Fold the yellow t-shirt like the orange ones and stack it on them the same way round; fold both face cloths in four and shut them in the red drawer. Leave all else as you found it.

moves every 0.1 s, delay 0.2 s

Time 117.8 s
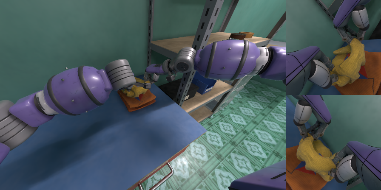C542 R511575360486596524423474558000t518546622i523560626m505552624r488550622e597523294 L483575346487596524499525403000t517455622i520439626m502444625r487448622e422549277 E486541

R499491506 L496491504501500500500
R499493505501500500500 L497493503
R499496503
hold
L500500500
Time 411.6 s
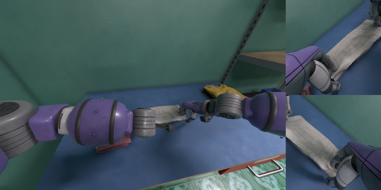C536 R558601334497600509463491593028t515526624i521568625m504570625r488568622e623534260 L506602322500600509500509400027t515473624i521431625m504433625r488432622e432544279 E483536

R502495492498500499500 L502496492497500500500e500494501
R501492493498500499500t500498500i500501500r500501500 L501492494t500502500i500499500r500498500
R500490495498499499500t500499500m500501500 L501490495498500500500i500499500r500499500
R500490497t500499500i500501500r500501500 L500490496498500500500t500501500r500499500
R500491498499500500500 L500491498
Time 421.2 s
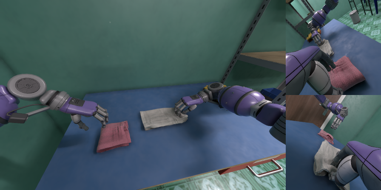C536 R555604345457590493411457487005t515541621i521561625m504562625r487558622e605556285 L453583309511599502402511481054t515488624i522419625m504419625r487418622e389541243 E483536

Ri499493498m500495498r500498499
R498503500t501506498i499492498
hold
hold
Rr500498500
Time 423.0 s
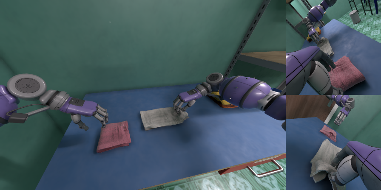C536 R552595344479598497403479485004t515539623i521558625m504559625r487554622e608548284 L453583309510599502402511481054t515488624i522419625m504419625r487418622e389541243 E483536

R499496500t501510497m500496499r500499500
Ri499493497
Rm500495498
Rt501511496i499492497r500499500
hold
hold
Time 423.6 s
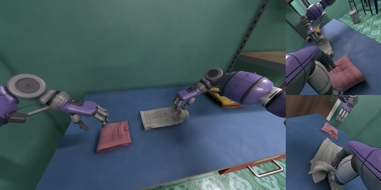C536 R552594343482598497403482485003t515539623i521558625m504558625r487553622e608547284 L453583309510599502402511481054t515488624i522419625m504419625r487418622e389541243 E483536

R499498500500500498500
R498495499501500496500
R495491499501500494500
R494489499501500493500
R491487499502500491500
R490486498502500489500
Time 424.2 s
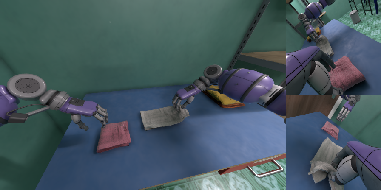C536 R550590343492600499401492485003t515539623i521558625m504558625r487552622e608546285 L453583309510599502402511481054t515488624i522419625m504419625r487418622e389541243 E483536

R489486498502500488500
R487487498502500488500
R485488497502500488500
R484488496502500487500
R483489496502500488500
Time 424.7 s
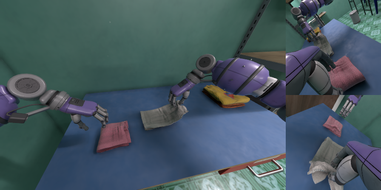C536 R545584342512599502402512485003t515539623i521557625m504557625r487552622e604543289 L453583309510599502402511481054t515488624i522419625m504419625r487418622e389541243 E483536

R481490496502500488500e485491514
R481494496502500488500
R480497495502500488500
R480499495502500488500
R480500495502499488500
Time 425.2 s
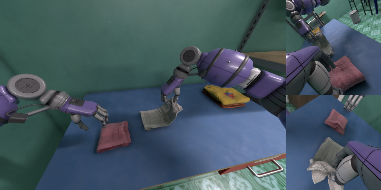C536 R535579340536593506408537486003t515539623i521557625m504557625r487552622e596539297 L453583309510599502402511481054t515488624i522419625m504419625r487418622e389541243 E483536

R480500496502500488500
R480502496502500488500
R478503495503500488500
R477506495502500488500
R478509495502500490500
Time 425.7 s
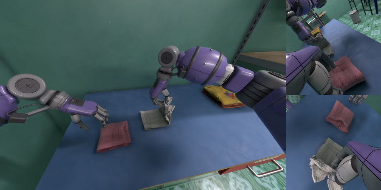C536 R526580338554583510417555488003t515539623i520557625m504557625r487552622e582538305 L453583309510599502402511481054t515488624i522419625m504419625r487418622e389541243 E483536

R480512496502500491500
R484512497501500493500
R489509498501500495500
R494505498
hold
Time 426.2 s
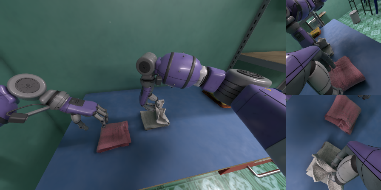C536 R517585336567573512427568490002t515539623i520557625m504557625r487552622e570539309 L453583309510599502402511481054t515488624i522419625m504419625r487418622e389541243 E483536

R500500500
hold
hold
R498501500500500499500
R495503499
R491506499500500498500
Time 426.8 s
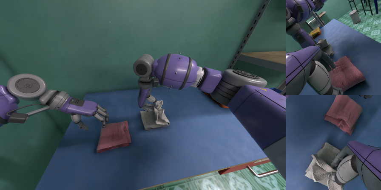C536 R516585336567573512428568490002t515539623i520557625m504557625r487552622e569539310 L453583309510599502402511481054t515488624i522419625m504419625r487418622e388541243 E483536

R489509498500500498500
R487511498500500497500e485500503
R486513498501500497500
R485513498501500498500
R485514498500499498500
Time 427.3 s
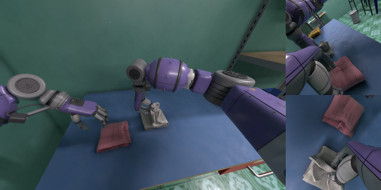C536 R510590335570570512431571490002t515539623i520556625m504557625r487552622e562540311 L453583309510599502402511481054t515488624i522419625m504419625r487418622e389541243 E483536

R487514498500499498500
R489513498501500498500
R492510499501500498500
R494507499
R497504500
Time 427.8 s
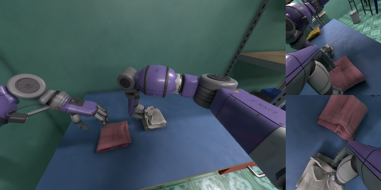C536 R504596334573567513434574490002t515539623i520556625m504557625r487552622e555543312 L453583309510599502402511481054t515488624i522419625m504419625r487418622e389541243 E483536

R499502500
hold
hold
R500500500500500501500
R499500500499500503500t501511496i500494498
R498501500499500506500t501510497m500497499
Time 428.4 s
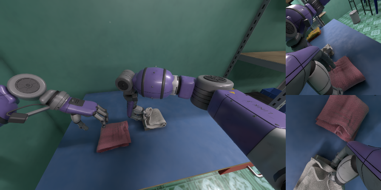C536 R504597334573567513433574490002t515539623i520556625m504557625r487552622e554544312 L453583309510599502402511481054t515488624i522419625m504419625r487418622e389541243 E483536

R498501500499500508500t501509497i500495498
R498500499498500510500t500506498i500496499m500498499r500502500
R497500499498500511500t500499500i500501500m500502500r500506500
R497501499498500512500t500495501i500503501m500503501r500508500
R497501500498500512500t500494501i500504501m500504501
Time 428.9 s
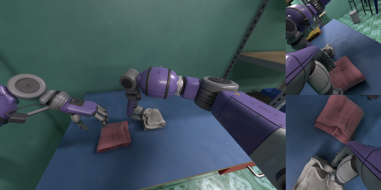C536 R502598334561578511423562488004t515538624i521557625m504557625r487555622e560546311 L453583309511599502402511481054t515488624i522419625m504419625r487418622e389541243 E483536

R496501500498500512500t500493501i500505500m500504500r500505500
R496501499498500511500t500497500i500502500m500502500r500502500
R497501499498500511500t500497500i500503500m500503500r500504500
R496501499497500512500m500502500
R496500500497500512500t500497500i500503500m500503500r500503500
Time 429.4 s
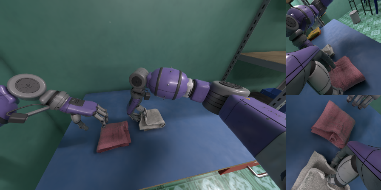C536 R499599334545589509412546487016t515531624i521562625m504562626r487562622e567549309 L453583309511599502402511481054t515488624i522419625m504419625r487418622e389541243 E483536

R495500499498500511500
R494500499498501511500t500497500i500502500m500502500r500502500
R493501499498500510500i500502500m500502500r500502500e509504496
R493501499498500509500
R494501499499500508500r500501500
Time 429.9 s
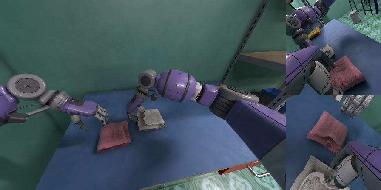C536 R496599333526597504405526486023t515527624i521566626m504566626r487566622e573553307 L453583309511599502402511481054t515488624i522419625m504419625r487418622e389541243 E483536

R495501499499500507500m500501500
R497500499499500505500
hold
R499500500500500501500
hold
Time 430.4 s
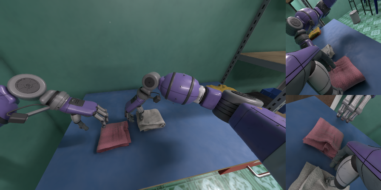C536 R493600332514599502402514485025t515526624i521567626m504567626r487567622e575555305 L453583309511599502402511481054t515488624i522419625m504419625r487418622e389541243 E483536

hold
R501496500i500501500r500501500
R501492500500500501500t500499500m500501500
R501488500500500502500
R501485500499500502500t500498500i500501500m500501500r500501500
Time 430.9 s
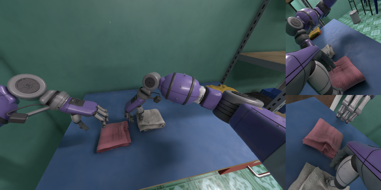C536 R493599332513599502402513485026t515526624i521567626m504568626r487568622e575554305 L453583309511599502402511481054t515488624i522419625m504419625r487418622e389541243 E483536

R502482500499503503500i500501500
R503482500500505504500t500498500i500502500m500502500r500502500
R505482500500507505500
R507484500499509505500t500498500i500502500m500502500r500502500
R508487499499509505500
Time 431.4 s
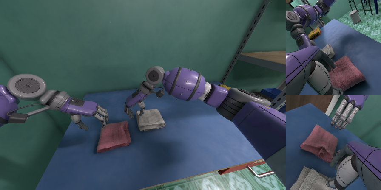C536 R494589332507600501401507491031t515524624i521570626m504570626r487570622e579552304 L453583309511599502402511481054t515488624i522419625m504419625r487418622e389541243 E483536

R508490499500507504500i500501500
R506494499500505503500
R505496500500504502500
hold
hold
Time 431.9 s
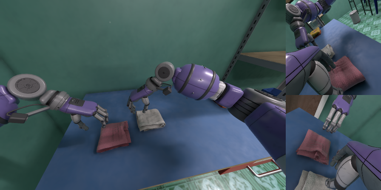C536 R497585332500600500400500503033t515523624i521571626m504571626r487571622e586551301 L453583309511599502402511481054t515488624i522419625m504419625r487418622e389541243 E483536

hold
B499499497
B495496489
B490491478
B485486466
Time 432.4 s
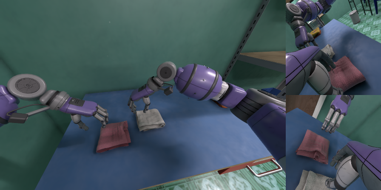C536 R498584332500600500400500504033t515523624i521571626m504571626r487571622e585551302 L453583309511599502402511481054t515488624i522419625m504419625r487418622e388541242 E483536

B480481455
B475478444
B472475436
B468473429
B466471426
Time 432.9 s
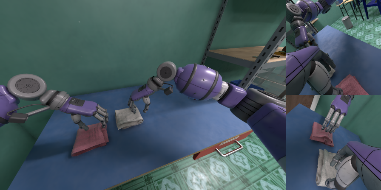C536 R497584332500600501400500504033t515523624i521571626m504571626r487571622e582551304 L453583309511599502402511481054t515488624i522419625m504419625r487418622e386541241 E483536

B464470422
B464470420
B464470420
B465470422
B467472427
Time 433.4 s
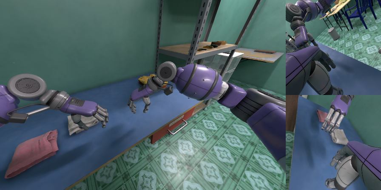C536 R497584332500600500400500504033t515523624i521571626m504571626r487571622e586551301 L453583309511599501402511481054t515488624i522419625m504419625r487418622e389541243 E483536

B470474433
B475478442
B479481451
B483485461
B488489473
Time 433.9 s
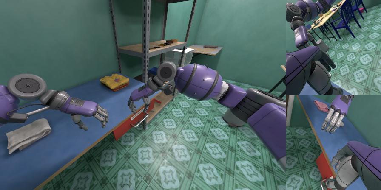C536 R497584332500600501400500504033t515523624i521571626m504571626r487571622e586551301 L453583309510599502402510481054t515488624i522419625m504419625r487418622e388541243 E483536

L499500500 B493493484
hold
hold
hold
hold
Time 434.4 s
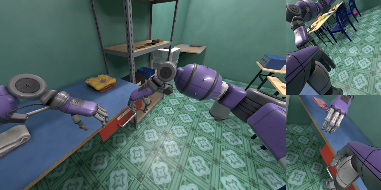C536 R497584332500600501400500504033t515523624i521571626m504571626r487571622e586551301 L453583309510599502402510481054t515488624i522419625m504419625r487418622e388541243 E483536

hold
R501502500501501501500
R500503501501503503500
R501506501502505505500
R501509502503507507500
